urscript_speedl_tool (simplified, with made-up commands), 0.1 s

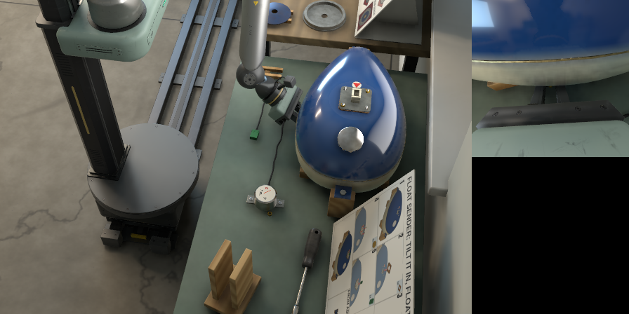R 160 1383 1156, 75 59 -31, -38 0 -92, 18. Camera 1399, -3 80 60, 100 4 0

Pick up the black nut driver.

speedl(in_tool([-0.001, 0.001, -0.005, 0.00, 0.00, 0.00]), a=5)
rq_move(240)
